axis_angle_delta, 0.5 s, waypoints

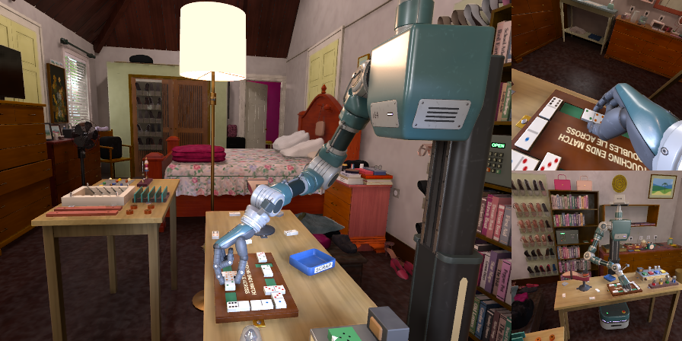R 452 26 832, -4 39 -92, 99 13 1, 12, tips 15 28 124, 15 64 126, 7 45 64, -10 43 57, -22 42 52. Base. Camera 411 699 1217, -2 -99 -17, -100 2 3

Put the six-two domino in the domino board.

position: 0.0 0.0 0.0; gripper: 1.7; thumb: 0.0 -0.3 0.0; index: 0.0 0.5 0.0; middle: 0.0 -0.1 0.4; ring: 0.0 -0.1 0.3; little: 0.0 0.0 0.0
